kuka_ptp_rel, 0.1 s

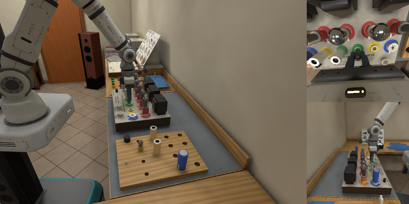R joints -28 26 119 0 35 13, 459 211 114, 0 0 -100, 26 -97 0, 19. Torso joints 507. Base. Camera 589 -606 532, 0 88 -48, 100 2 3

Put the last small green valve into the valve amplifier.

PTP_REL {A1 0.00, A2 0.43, A3 0.01, A4 0.00, A5 -0.41, A6 0.00}
GRIP(0.0)
